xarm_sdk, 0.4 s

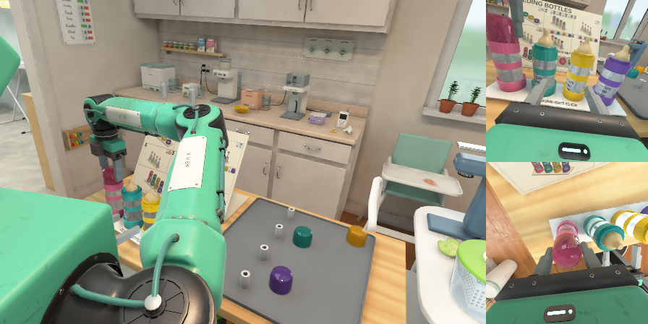R 609 165 151, 1 0 -100, -41 -91 0, 55. L 480 57 75, 91 -40 -10, -40 -91 -1, 77. Base. Camera -109 -344 585, 90 13 -42, 17 -98 6
right.set_servo_cartesian([609.0, 164.9, 151.1, -179.9, -0.3, -24.0])
right.set_gripper_position(428)
left.set_servo_cartesian([480.0, 56.9, 74.6, -175.8, -84.3, -28.1])
left.set_gripper_position(591)
base.move(0.0, 0.0, 0.0)

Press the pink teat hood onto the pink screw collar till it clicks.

right.set_servo_cartesian([609.4, 164.9, 155.1, -180.2, 0.0, -24.0])
right.set_gripper_position(354)
left.set_servo_cartesian([481.5, 57.3, 74.4, -175.5, -84.3, -28.3])
base.move(0.0, 0.1, 0.0)
